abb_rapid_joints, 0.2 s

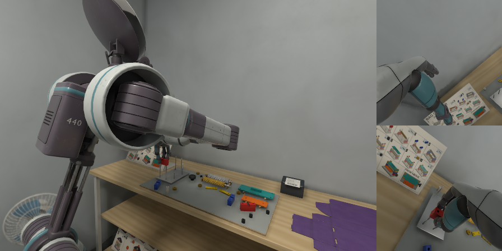R joints 92 4 -95 110 -146 94 -83, 530 265 147, 2 1 -100, 99 15 3, 15, tips 21 39 153, 30 74 155, 5 75 154. L joints 88 61 -21 94 66 -104 15, 684 524 573, 0 0 -100, -100 0 0, 119, tips 21 14 152, 30 -130 154, 6 -130 154. Torso joints 509. Camera -242 -659 550, 73 67 -14, 68 -73 4
T_ROB_R: MoveAbsJ [92.5,4.0,-95.4,109.7,-145.8,94.0,-83.3], vmax, fine, tool0;
T_ROB_R: g_MoveTo 14.7;
T_ROB_R: Set_thumb [21.3,39.3,152.5];
T_ROB_R: Set_index [29.6,73.9,154.6];
T_ROB_R: Set_middle [5.4,74.9,154.2];
T_ROB_L: MoveAbsJ [87.6,61.0,-21.4,94.5,66.1,-104.3,14.9], vmax, fine, tool0;
T_ROB_L: g_MoveTo 119.0;
T_ROB_L: Set_thumb [21.5,13.7,151.9];
T_ROB_L: Set_index [29.9,-129.7,153.6];
T_ROB_L: Set_middle [5.8,-130.2,154.5];
Set_torso [509.4];

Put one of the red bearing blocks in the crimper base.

T_ROB_R: MoveAbsJ [92.2,4.0,-95.9,109.4,-146.2,93.6,-83.1], vmax, fine, tool0;
T_ROB_R: g_MoveTo 0.3;
T_ROB_R: Set_thumb [23.5,56.3,147.0];
T_ROB_R: Set_index [29.5,61.7,150.5];
T_ROB_R: Set_middle [5.8,69.6,152.1];
